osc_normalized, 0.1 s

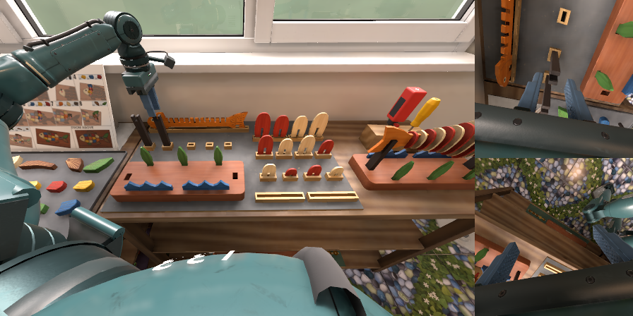R 312 -380 985, 1 0 -100, -94 35 -1, 110. L 466 467 895, 0 0 -100, -92 -40 0, 34. Base. Head 22 45. Camera 105 31 1174, 66 27 -71, 38 -93 0

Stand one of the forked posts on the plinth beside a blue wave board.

[0.000, 0.000, 0.000, 0.000, 0.000, 0.000, -1.00, -0.001, -0.002, -0.060, 0.000, 0.000, 0.000, 0.38, 0.000, 0.000, 0.000, 0.000, 0.000]
